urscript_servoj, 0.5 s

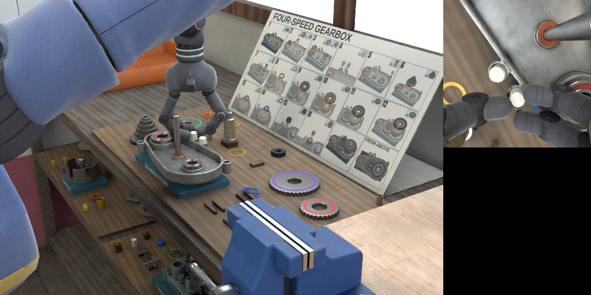R joints 117 25 -116 117 -67 15 51, 660 -62 67, 0 -1 -100, -61 79 0, 4, tips 0 -16 159, 15 15 161, -15 7 159. Torso joints 549. Base. Camera -299 -922 597, 71 58 -40, 62 -78 -2
servoj([2.0423, 0.4444, -2.0285, 2.0396, -1.1746, 0.2685, 0.8960])
rq_move(248)
set_thumb([0.000, -0.016, 0.159])
set_index([0.015, 0.015, 0.161])
set_middle([-0.015, 0.007, 0.159])
set_torso([0.549])
set_base([0.000, 0.000, 0.0000])

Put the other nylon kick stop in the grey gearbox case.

servoj([2.0416, 0.4453, -2.0289, 2.0399, -1.1739, 0.2667, 0.8954])
rq_move(245)
set_thumb([0.000, -0.017, 0.159])
set_index([0.015, 0.016, 0.161])
set_middle([-0.015, 0.009, 0.159])
set_base([0.000, 0.000, -0.0003])
